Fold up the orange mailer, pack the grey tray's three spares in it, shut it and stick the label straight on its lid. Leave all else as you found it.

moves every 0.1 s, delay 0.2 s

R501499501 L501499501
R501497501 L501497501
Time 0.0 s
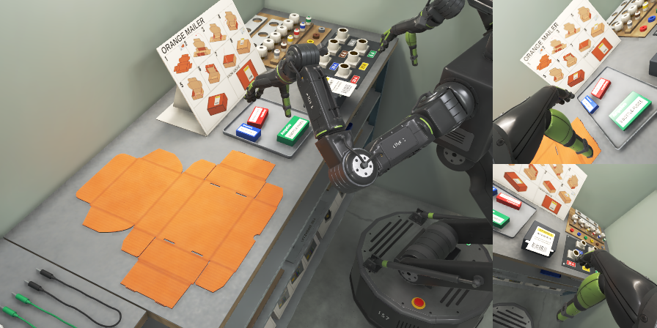C542 R617698593500600500429500570096t515488623i521606624m504606625r487607622l472604602e670644643 L517703534500600501572500431096t515512623i521394624m504394625r487393622l472396602e562697461

R501493500e499493499 L501492501e500493500
R501486500e498485499 L501485500e501484498
R501480500e499479499 L501478500e501479499
R501475501e500478499 L501474501e497481504
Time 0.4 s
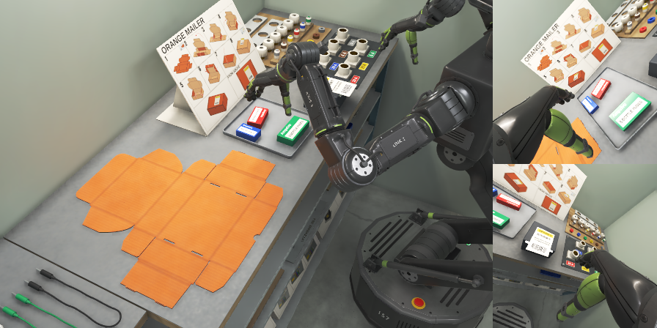C542 R616695593500600500429500570096t515488623i521606624m504606625r487607622l472604602e670641643 L517700534501600501572500431096t515512623i521394624m504394625r487393622l472396602e562694461

R501474501e501478499 L500473501e496482505
R501476501e500479499 L500476501e498481503
R501479500e499480499 L501479501e500480500
R501481500e498481500 L501480501e501480499
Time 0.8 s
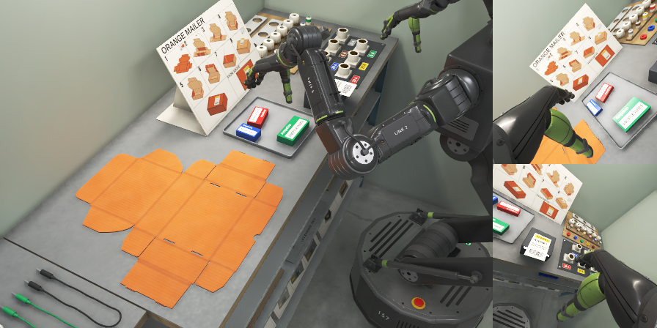C542 R617686593500600500429500570096t515488623i521606624m504606625r487607622l472604602e671633643 L517690534500600501572500431096t515512623i521394624m504394625r487393622l472396602e561688462

R502481500e498480500 L501479501e501479499
R502478500e499478499 L502477501e500478499
R501478500e499478499 L502477501e501478499
R501478500e499479499 L501478500e501479499
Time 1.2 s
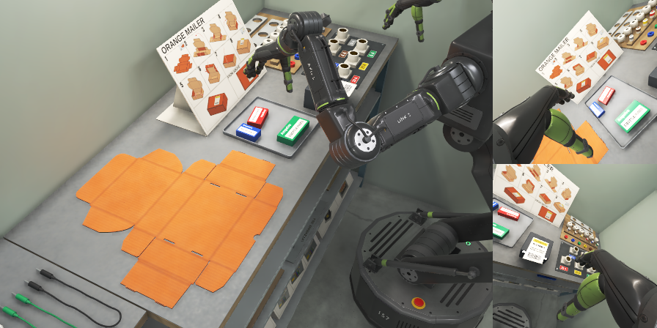C542 R617676593500600500429500570096t515488623i521606624m504606625r487607622l472604602e671622643 L517680534501600501572500431096t515512623i521394624m504394625r487393622l472396602e561677462

R501479500e499480499 L501479500e501480499
R501480500e499481499 L501480500e501480499
R502481500e499481500 L501480500e500481499
R502483500e498481500 L501482500e502480498
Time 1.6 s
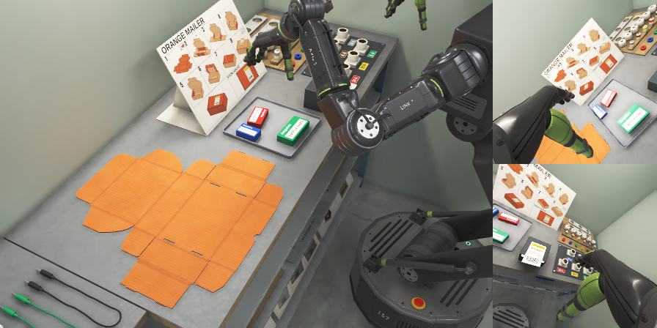C542 R616668593500600500429500570096t515488623i521606624m504606625r487607622l472604602e671616643 L517673534501600501572500431096t515512623i521394624m504394625r487393622l472396602e561670462

R502488501e497483500 L502487501e504478494
R501494500 L502493501e503486496
R502498500
hold
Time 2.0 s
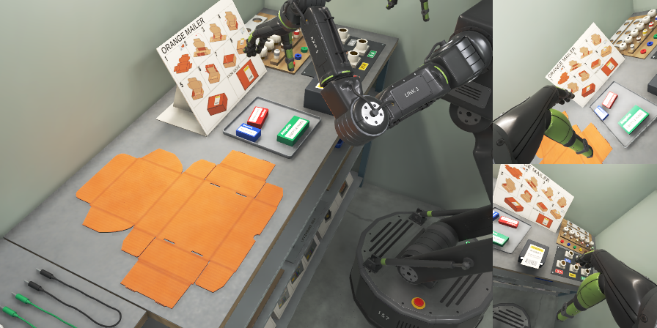C542 R616662593500600500429500570096t515488623i521606624m504606625r487607622l472604602e670608643 L517667534501600501572500431096t515512623i521394624m504394625r487393622l472396602e562661461

hold
hold
hold
B500502501
B499506502
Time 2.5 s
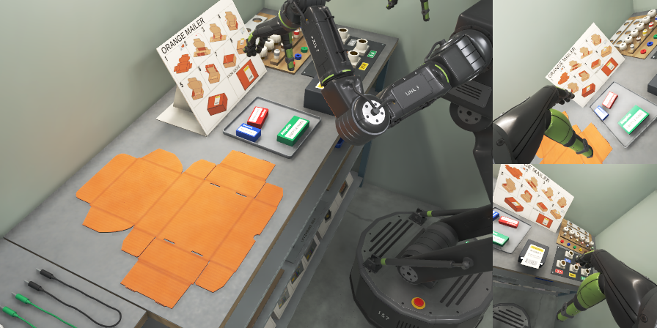C542 R617662593500600500429500570096t515488623i521606624m504606625r487607622l472604602e670607643 L517667534501600501572500431096t515512623i521394624m504394625r487393622l472396602e562660461

B498512503
B497517504
B496522505
R500499498 B496526507
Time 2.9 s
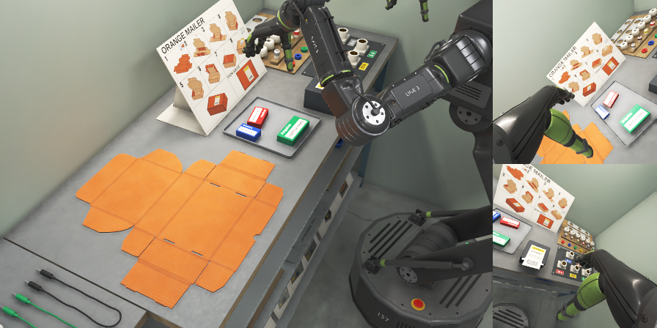C542 R615662591500600500429500570096t515488623i521606624m504606625r487607622l472604602e668607641 L516666532500600500572500431096t515512623i521394624m504394625r487393622l472396602e561660458

B495531508
B494535509
B493539510
B493542512
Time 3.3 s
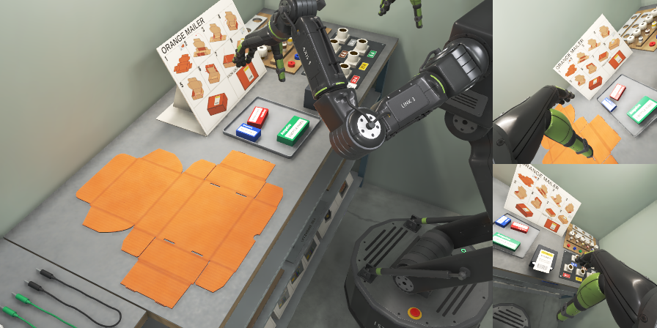C542 R606662579500600500427500568096t515488623i521606624m504606625r487607622l472604602e657607628 L509667517500600501574500433096t515512623i521394624m504394625r487393622l472396602e555660442

B492546513
B492549513
B491552513
B491555514
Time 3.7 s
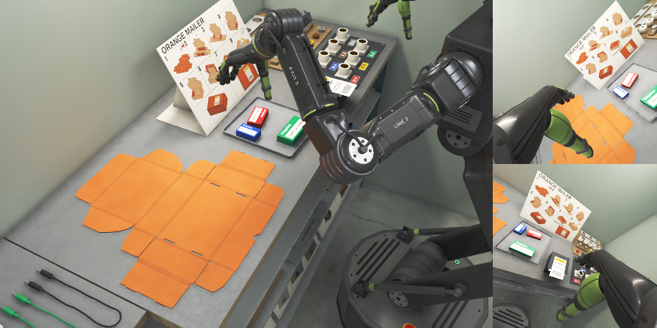C542 R594662561500600500424500566096t515488623i521606624m504606625r487607622l472604602e642607611 L499667495500600501576500435096t515512623i521394624m504394625r487393622l472396602e547660422

B490557515
B490558516
B490559516
B490560516
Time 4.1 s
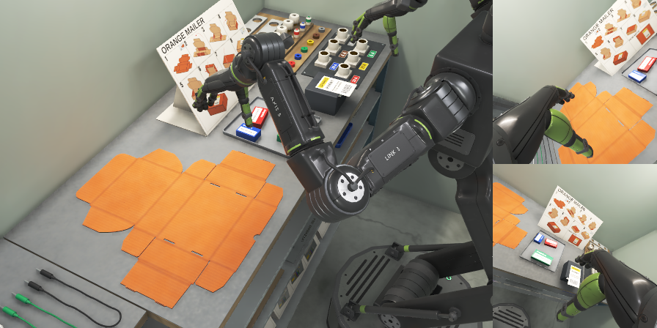C542 R581662540500600500422500563096t515488623i521606624m504606625r487607622l472604602e629607595 L488667471500600501579500438096t515512623i521394624m504394625r487393622l472396602e541660403

B489561516
B489561516
B489561516
B490560516
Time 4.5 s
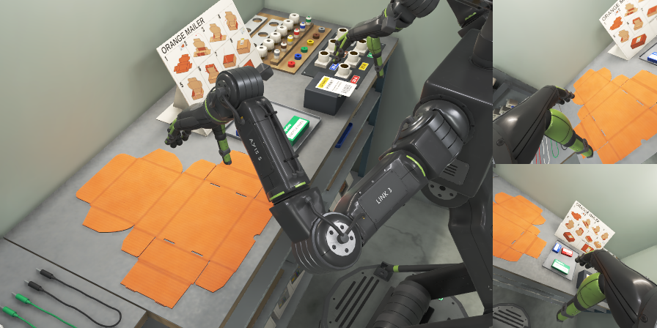C542 R565662511500600500419500558096t515488623i521606624m504606625r487607622l472604602e608607565 L476667437500600501582500443096t515512623i521394624m504394625r487393622l472396602e531660367

B490558515
B490556515
B490555514
B491553514
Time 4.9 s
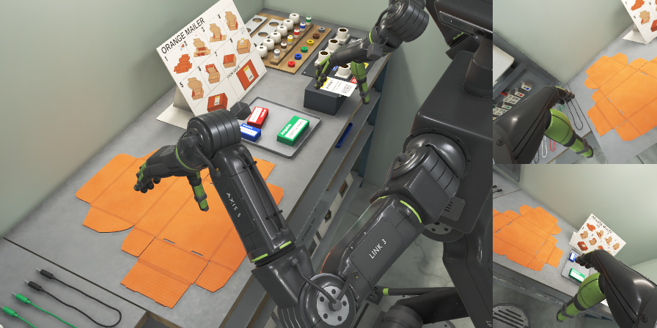C542 R552662483500600500416500554096t515488623i521606624m504606625r487607622l472604602e593607541 L466667406500600501585500447096t515512623i521394624m504394625r487393622l472396602e525660340

B492549513
B492546512
B493543511
B493539510
